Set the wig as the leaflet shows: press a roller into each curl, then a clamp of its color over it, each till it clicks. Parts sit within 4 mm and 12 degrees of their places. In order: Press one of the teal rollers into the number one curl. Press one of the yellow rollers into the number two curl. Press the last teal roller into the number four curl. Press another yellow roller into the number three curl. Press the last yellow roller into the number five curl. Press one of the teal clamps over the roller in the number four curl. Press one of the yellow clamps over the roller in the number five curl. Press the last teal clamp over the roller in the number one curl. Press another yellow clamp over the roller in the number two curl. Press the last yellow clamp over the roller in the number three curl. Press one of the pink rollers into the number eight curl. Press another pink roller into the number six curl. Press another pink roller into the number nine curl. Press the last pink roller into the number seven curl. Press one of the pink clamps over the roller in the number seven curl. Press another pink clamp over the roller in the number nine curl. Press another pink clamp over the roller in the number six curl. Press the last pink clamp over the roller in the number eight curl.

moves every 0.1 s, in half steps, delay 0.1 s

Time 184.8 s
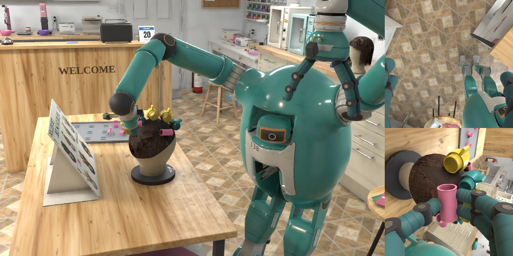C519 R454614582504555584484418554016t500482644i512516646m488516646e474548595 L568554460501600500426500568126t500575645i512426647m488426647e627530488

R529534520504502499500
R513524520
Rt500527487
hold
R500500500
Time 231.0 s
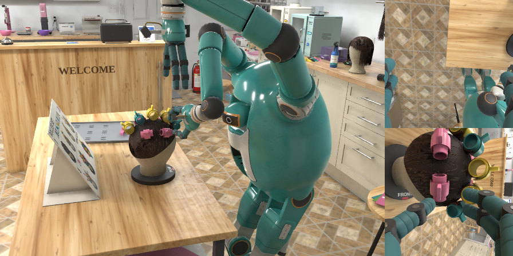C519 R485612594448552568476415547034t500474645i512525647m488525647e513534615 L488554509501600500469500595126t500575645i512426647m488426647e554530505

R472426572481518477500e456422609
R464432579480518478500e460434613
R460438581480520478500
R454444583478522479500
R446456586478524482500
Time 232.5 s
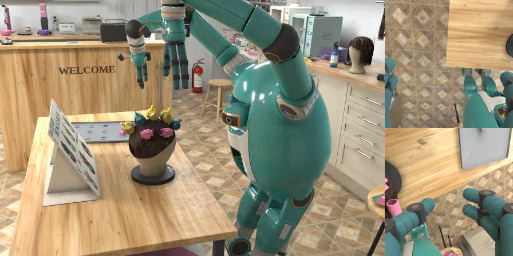C519 R445593660506595531500469595035t500474645i512525647m488525647e489530699 L488554509501600500469500595126t500575645i512426647m488426647e554530505

R446548580486522505500
R449552580487522504500
R452556577488522505500e497552552
R454560577488522505500e497550547
R457564578488520505500e499538534
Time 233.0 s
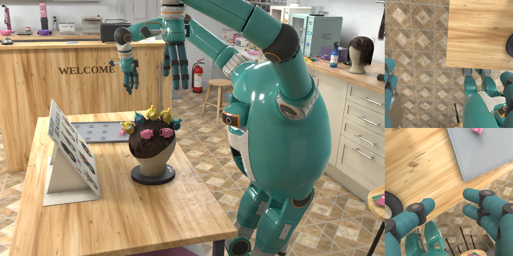C519 R431608681508598517521482596035t500474645i512525647m488525647e487544713 L488554509501600500469500595126t500575645i512426647m488426647e553530505

R460564575490520507500
R463570572491520508500
R465570571493520507500e496546528 Le500500500
R467572571493520507500
R472576572493520507500
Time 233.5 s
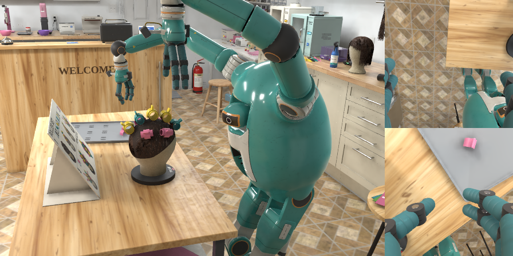C519 R420626701505600507540491591035t500474645i512525647m488525647e486555720 L488554509501600500469500595126t500575645i512426647m488426647e553530505

R473574568493520507500
R478578567494518505500
R479578563496518504500
R484570553497514503500
R487560539498510504500
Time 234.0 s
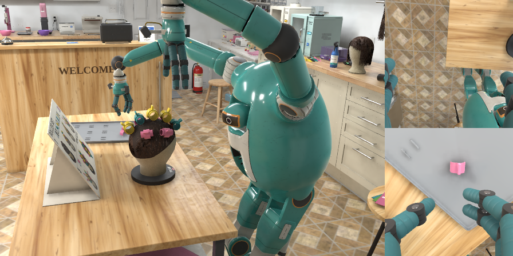C519 R413647719502600501556498583035t500474645i512525647m488525647e483567721 L488554509501600500469500595126t500575645i512426647m488426647e554530505

R492546524500508503500
R497534514
R498518507
hold
R499500499499500501500
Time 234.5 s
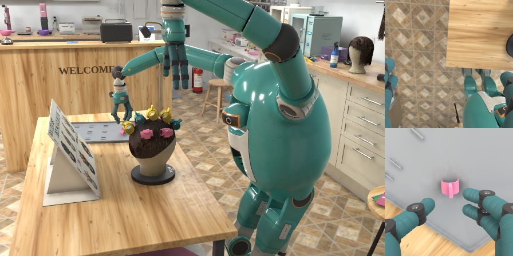C519 R412656724501600500559499580035t500474645i512525647m488525647e481572720 L488554509501600500469500595126t500575645i512426647m488426647e554530505

hold
hold
R501510501t500504500i500496500m500495500
R504522502501502501500i500495500
R503528500t500504500i500495500m500494500
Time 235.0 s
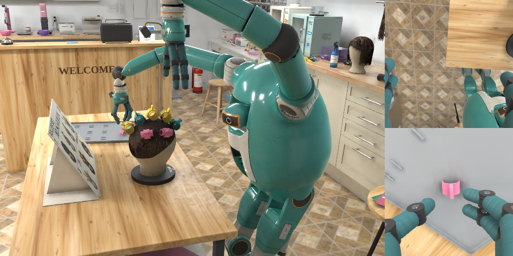C519 R412658724500600499560500580031t500476645i512524647m488523647e481572721 L488554509501600500469500595126t500575645i512426647m488426647e553530505

R501528501t500504500i500495500m500494500
R500526500t500504500i500495500m500494500
R501524501t500504500i500495500m500494500
R500518500t500504500i500495500m500494500
R500512500t500504500i500495500m500494500
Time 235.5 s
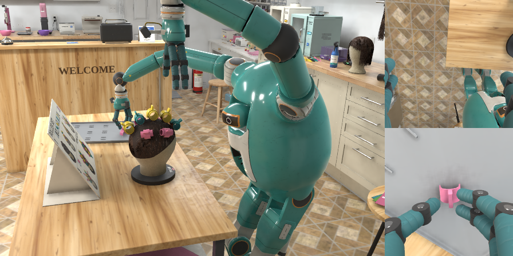C519 R412665724500600500560500580017t500482645i512516647m488514647e480576720 L488554509501600500469500595126t500575645i512426647m488426647e553530505

R500508500t500504500i500495500m500494500
Rt500504500i500495500m500494500
R500500500t500504500i500495500m500494499
Rt500504500i500495500
R500496500t500502500i500495500m500497500
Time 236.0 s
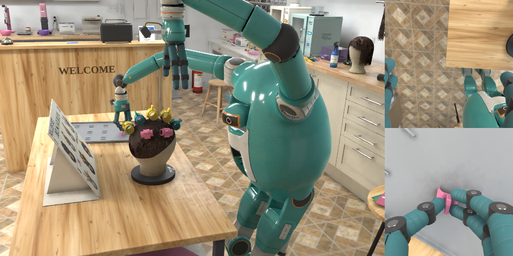C519 R412666724500600500560500580004t500487645i512510647m488506647e480576720 L488554509501600500469500595126t500575645i512426647m488426647e554530505

R500484500i500498499m500498499
R500466500t500506498i500496498m500495498
R501446499t500510495i500494496m500492496e510464505
R505434493497498500500t500511495i500493496m500492496
R516436477490490504500i500492497m500491496
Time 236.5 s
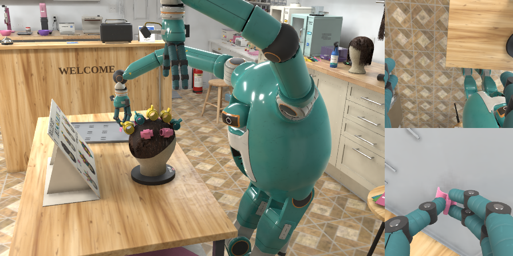C519 R412657724499600500560501580000t500490645i512507646m488505646e482570721 L488554510501600500469500595126t500575645i512426647m488426647e554530505

R530450462483482508500i500494498
R536464448477478510500
R541476441473478512500
R544482435473476512500
R547480432474476513500
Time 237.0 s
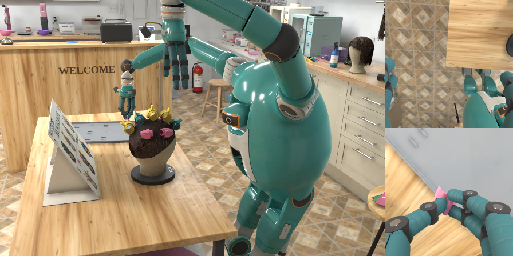C519 R421646711492598481544521587000t500490645i512506646m488504646e496563734 L488554510501600500469500595126t500575645i512426647m488426647e553530505

R547476430474476513500
R549474430475476512500
R552474427477476513500
R554470426475476515500
R555468427475476515500
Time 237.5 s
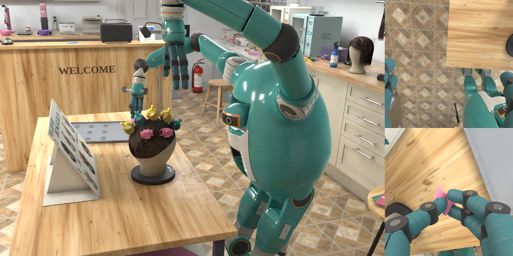C519 R434639691486590458519544588000t500490645i512506646m488504646e509562742 L488554509501600500469500595126t500575645i512426647m488426647e554530505

R557464426475476515500
R558462427475476515500
R558460430475476515500
R559456432475478515500
R561454436475478515500
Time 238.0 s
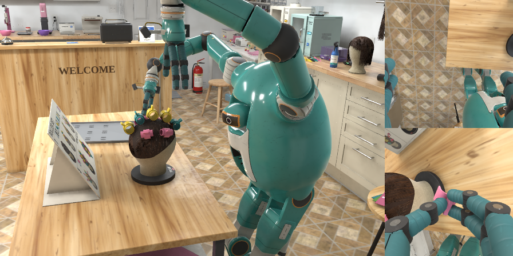C519 R450628671486576437493563577000t500490645i512506646m488504646e519561746 L488554509501600500469500595126t500575645i512426647m488426647e554530505

R560452439475478515500e535508514
R559454443475478515500
R550464445480482513500
R537478449484486509500
R520494457490492507500
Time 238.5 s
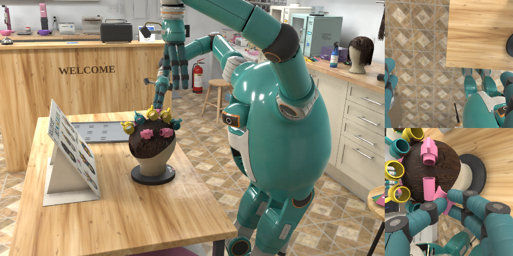C519 R465617655490560421471574560000t500490645i512506646m488504646e525563748 L488554510501600500469500595126t500575645i512426647m488426647e554530505

R510506466494496503500
R503506483
hold
R500500500
hold
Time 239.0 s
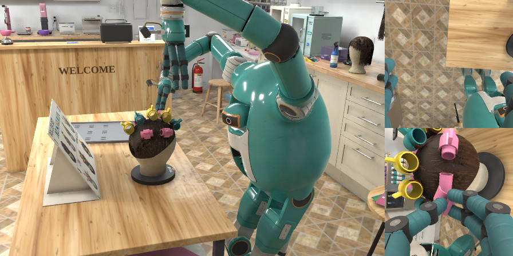C519 R467617649491557418467576557000t500490645i512506646m488504646e522562747 L488554509501600500469500595126t500575645i512426647m488426647e553530505

R499500499501498501500
R499502496502494509500
R496502490504490519500
R496504487503488521500
R495504486505488523500
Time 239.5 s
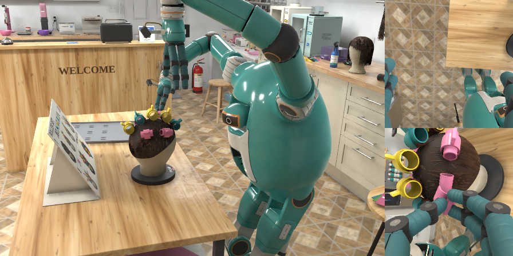C519 R467617647490558419458571556000t500490645i512506646m488504646e520562747 L488554509501600500469500595126t500575645i512426647m488426647e553530505

R495504486505488523500
R495506486503488521500
R496510481502492511500
R497512479501498504500
R498512480
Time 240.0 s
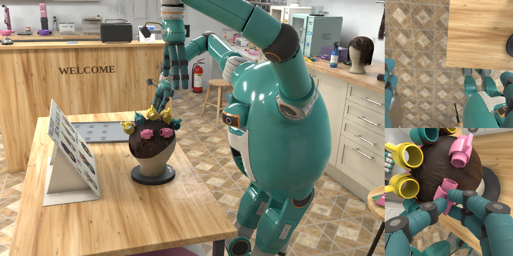C519 R465619643488559420442561554000t500490645i512506646m488504646e515561745 L488554510501600500469500595126t500575645i512426647m488426647e553530505

R499512482
R499512482
R499510482
R499512482i500496499m500490496
Ri500494498m500492497
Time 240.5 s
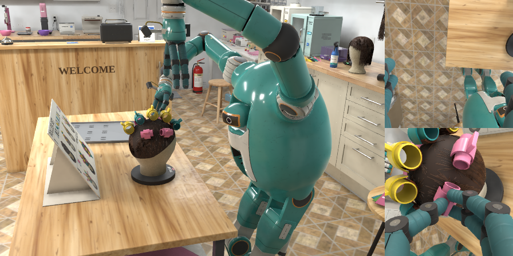C519 R465621640487558420442561554000t500491644i512506646m488505646e512561743 L488554510501600500469501595126t500575645i512426647m488426647e553530505

hold
hold
R498506491
R497502497
R499498501
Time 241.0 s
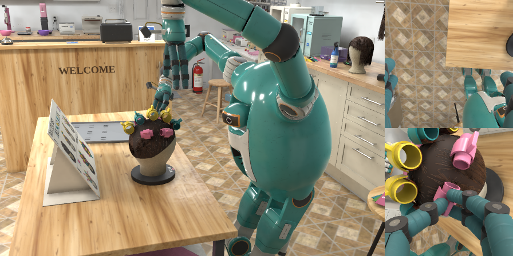C519 R465621640488559420442561554000t500490644i512505646m488505646e513561744 L488554510501600500469500595126t500575645i512426647m488426647e553530505

R500496506
hold
hold
R499500499t500507497i500495498m500493497
Rt500502499i500498499m500498499
R499500499t500499500i500501500m500501500
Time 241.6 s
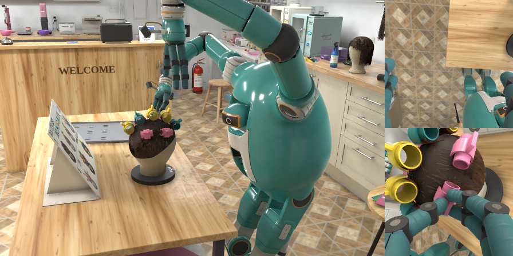C519 R465621640488559420442561554000t500490644i512506646m488505647e513561744 L488554509501600500469500595126t500575645i512426647m488426647e554530505

Rt500498500i500502500m500502500
Rt500497500i500504500m500503500
R500498503t500496500i500505500m500504500
R502492514t500487500i500514500m500516499
R505482528t500480501i500521501m500523500
R510468543t500482501i500521501m500521500
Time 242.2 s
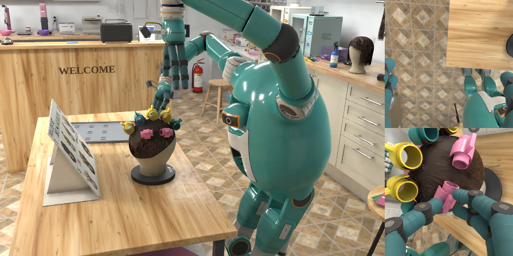C519 R465619643487559420442561554026t500477645i512519646m488520646e517561745 L488554509501600500469500595126t500575645i512426647m488426647e553530505

R513456553i500514500
R523440560t500496500e578524526
R532428561
R536422559
R536426557
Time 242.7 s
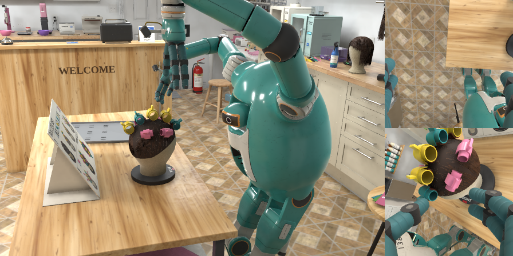C519 R472602659487559420442561554050t500466646i512533647m488533647e538567752 L488554510501600500469500595126t500575645i512426647m488426647e554530505

R531432548
R527444541
R520458531
R513470520
R505484509
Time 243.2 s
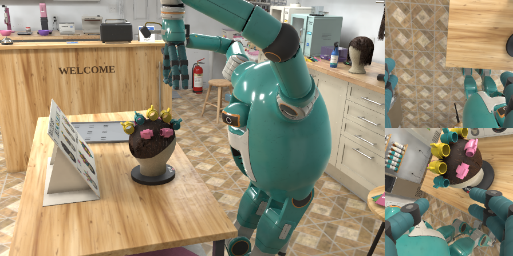C519 R479589669487559420442561554050t500466646i512533647m488533647e549571753 L488554510501600500469500595126t500575645i512426647m488426647e554530505

hold
hold
hold
hold
hold
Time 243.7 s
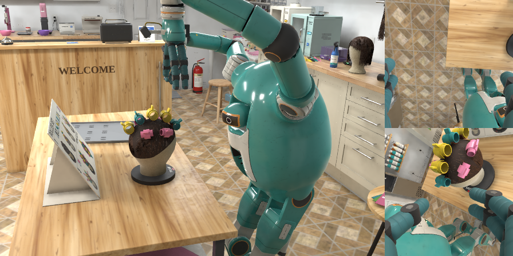C519 R479588669488559420442561554050t500466646i512533647m488533647e549571753 L488554509501600500469500595126t500575645i512426647m488426647e554530505

hold
hold
hold
hold
